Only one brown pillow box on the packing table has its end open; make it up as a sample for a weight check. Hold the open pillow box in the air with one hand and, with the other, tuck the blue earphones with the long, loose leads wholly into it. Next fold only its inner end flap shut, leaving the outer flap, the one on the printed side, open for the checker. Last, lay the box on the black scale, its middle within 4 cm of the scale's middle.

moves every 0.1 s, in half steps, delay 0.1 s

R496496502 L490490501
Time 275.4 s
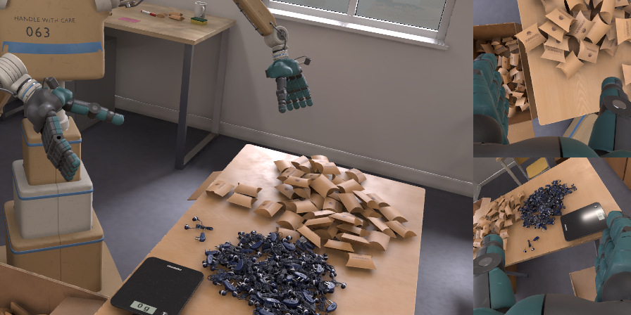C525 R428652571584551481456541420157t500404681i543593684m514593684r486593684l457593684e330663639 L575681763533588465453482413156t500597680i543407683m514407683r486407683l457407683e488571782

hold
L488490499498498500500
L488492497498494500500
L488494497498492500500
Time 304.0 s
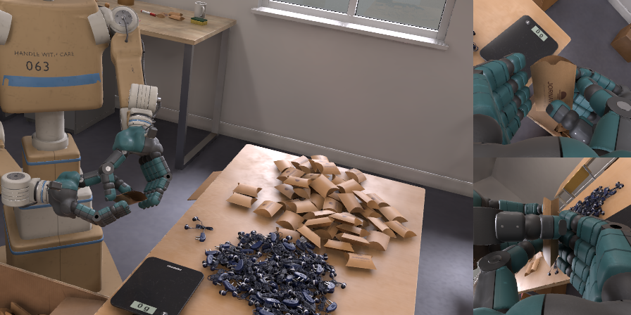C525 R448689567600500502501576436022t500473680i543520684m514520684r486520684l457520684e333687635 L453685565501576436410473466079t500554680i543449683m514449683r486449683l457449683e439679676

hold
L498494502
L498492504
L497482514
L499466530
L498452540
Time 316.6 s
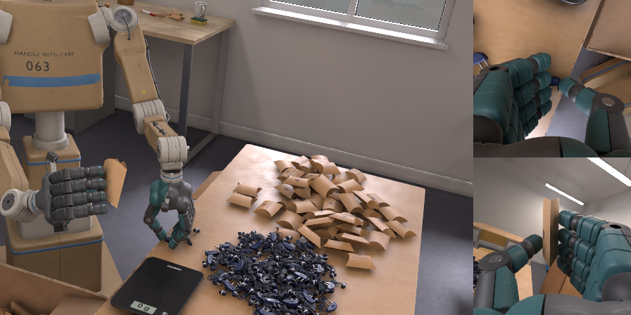C525 R444661529583455468450463422022t500472681i543520684m514520684r486520684l457520684e345663617 L479730594505600499401505510011t500525680i543488683m514488683r486488683l457488683e450672673

L491498515500536500500
L492498517500536500500
L494498517500538500500
L495498515502538502500
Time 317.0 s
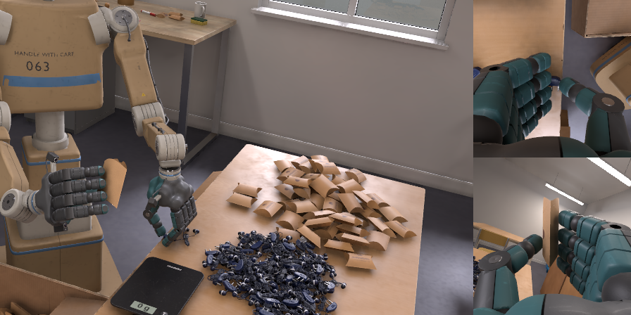C525 R444661529583455468450463422022t500472681i543520684m514520684r486520684l457520684e345663616 L477730596505600498407506537011t500525680i543488683m514488683r486488683l457488683e449676677

L496498516502536502500
L498498516500536500500
L498498516500538500500
L500498518502538500500
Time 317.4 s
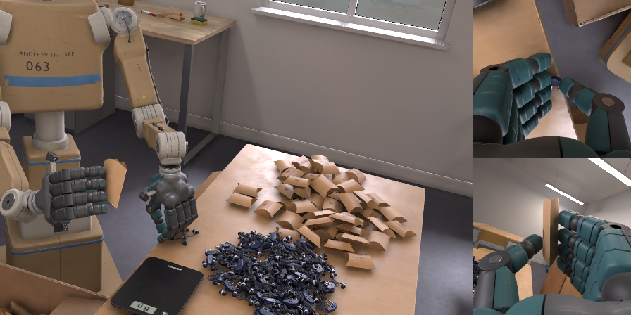C525 R444661529583455468450463422022t500472681i543520684m514520684r486520684l457520684e345663616 L477730599504600496421506562011t500525680i543488683m514488683r486488683l457488683e449678680

L500498518502536500500
L502498516500536500500
L502498516500534500500
L502498518500530500500
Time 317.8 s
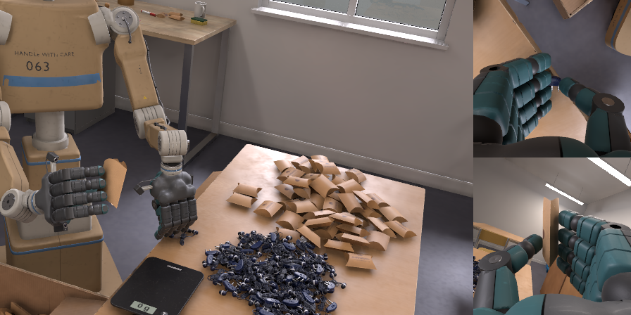C525 R444661529583455468450463422022t500472681i543520684m514520684r486520684l457520684e345663616 L477730602503600495442506581011t500525680i543488683m514488683r486488683l457488683e449681683

L496498520500522500500
L492498521502512500500
L493498513
hold
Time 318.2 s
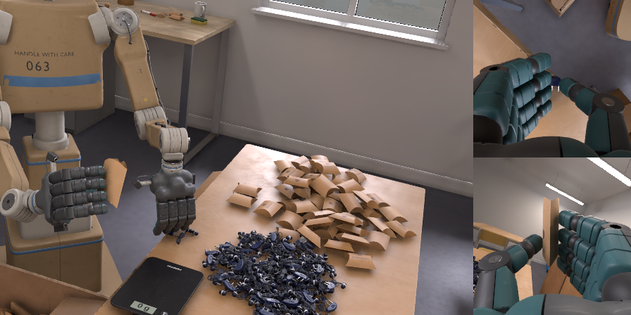C525 R444661529583455468450463422022t500472681i543520684m514520684r486520684l457520684e345663616 L476730606503600495454505589011t500525680i543488683m514488683r486488683l457488683e450683686

L496498502
hold
hold
L497498506i500498500m500498500r500498500l500498500
L495498509t500501500i500493500m500493500r500493500l500493500
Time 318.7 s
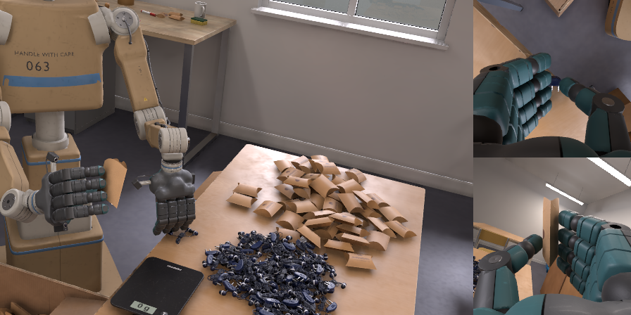C525 R444661529583455468450463422022t500472681i543520684m514520684r486520684l457520684e345663616 L476730606503600496454505589011t500525680i543488683m514488683r486488683l457488683e449683686

L493498511498500500500i500489500m500492500r500492500l500489500
L493500511496500498500m500490500r500490500
L495502509489500495500m500492501r500492501
L495504507481500490500m500493501r500493501
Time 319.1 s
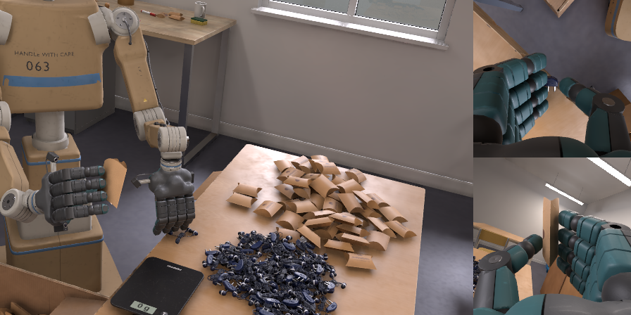C525 R444661529583455468450463422022t500472681i543520684m514520684r486520684l457520684e345663616 L475731608503600494454507589020t500526680i543480683m514480683r486480683l457480683e449685689

L493506509473500487500
L493508511468500485500
L495508509468500483500
L495510507468500483500i500501500l500501500
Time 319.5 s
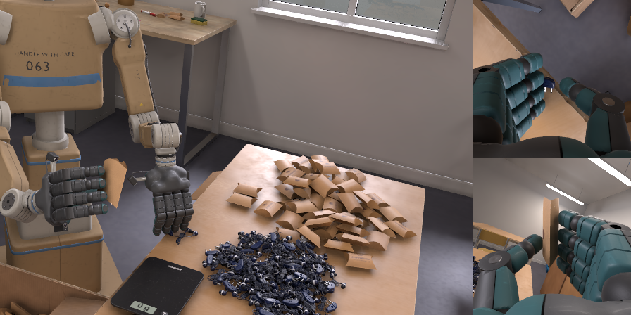C525 R444661529583455468450463422022t500472681i543520684m514520684r486520684l457520684e345663616 L475732609512596476455527585024t500526680i543476683m514476683r486476683l457476683e442694700

L493510507468500483500
L493510509466500483500m500498501r500498501
L495510509466500483500m500499500r500499500
L495510509468500483500
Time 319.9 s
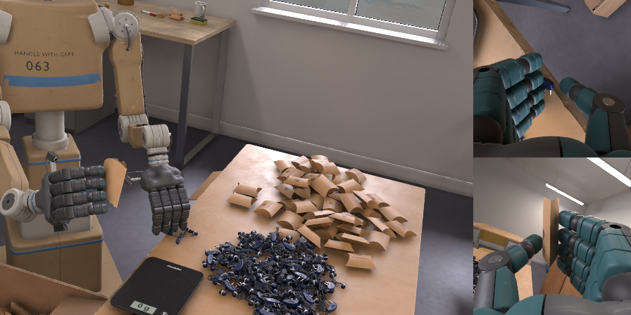C525 R444661529583455468450463422022t500472681i543520684m514520684r486520684l457520684e345663616 L474734610523585453460552576025t500526680i543475684m514475684r486475684l457475684e430702715

L495510507468500481500m500500501r500500501
L495510507466500481500m500501500r500501500
L495510509466500483500
L495510509468500485500m500502500r500502500
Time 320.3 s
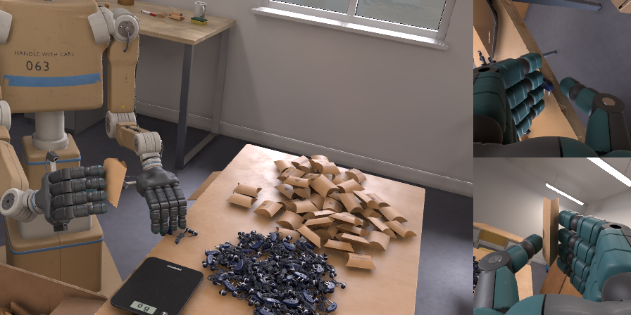C525 R444661529583455468450463422022t500472681i543520684m514520684r486520684l457520684e345663616 L474736611535565432470576558025t500526680i543475684m514475684r486474684l457475684e414705731

L497506506481500490500
hold
R497494506 Lm500503500r500503500
hold
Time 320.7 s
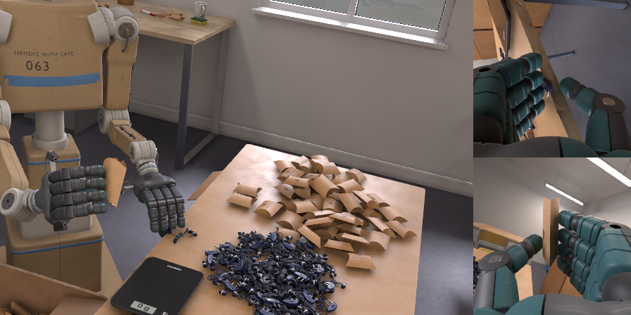C525 R444661529583455468450463422022t500472681i543520684m514520684r486520684l457520684e346662616 L473736612539554426475584548025t500526680i543475684m514475684r486475684l457475684e410705735

hold
Lt500498501i500504500m500502500r500502500l500503500
Lt500496501i500506500m500501500r500501500l500506500
hold
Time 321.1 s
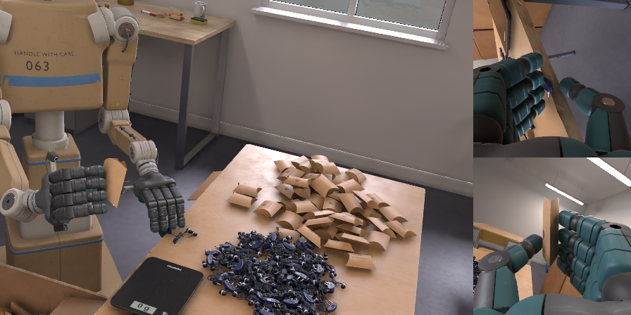C525 R444661529583455468450463422022t500472681i543520684m514520684r486520684l457520684e346662616 L473736612539554425475584548024t500526680i543476684m514476684r486476684l457476684e410705735

Lt500495499i500507499l500507499
Lt500494499
Lt500494499i500507499l500507499
Lt500495500
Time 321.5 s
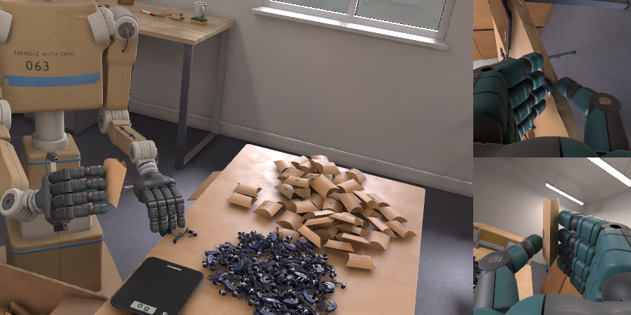C525 R444661529583455468450463422022t500472681i543520684m514520684r486520684l457520684e346662616 L473736612539554425475584548018t500521680i543477684m514477684r486477684l457477684e410705735

Lt500496500
Lt500496500
R495494507 Lt500496500
Lt500498500
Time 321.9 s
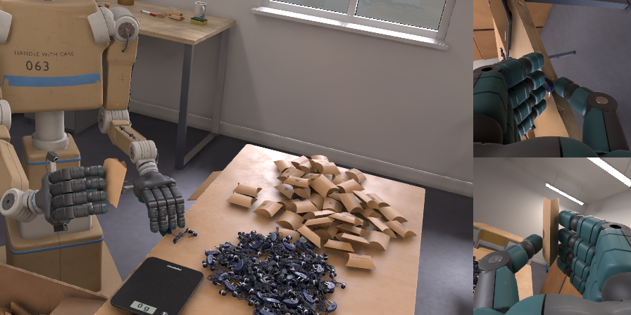C525 R444661529583455468450463422022t500472681i543520684m514520684r486520684l457520684e346662616 L473736612539554425475584548013t500516680i543477684m514477684r486477684l457477684e410705735

Lt500499500i500502499m500502499r500502499l500502499
Lt500498499i500503499m500504499r500504499l500503499
Lt500495498i500505499l500505499
Lt500494497i500505498m500505498r500505498l500505498
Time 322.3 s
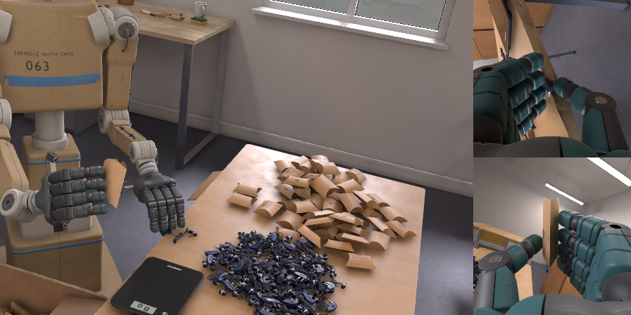C525 R444662529583455468450463422022t500472681i543520684m514520684r486520684l457520684e346661616 L473736612539554425475584548012t500516680i543477684m514477684r486477684l457477684e410705735

hold
hold
L498502502
Lm500505499r500505499
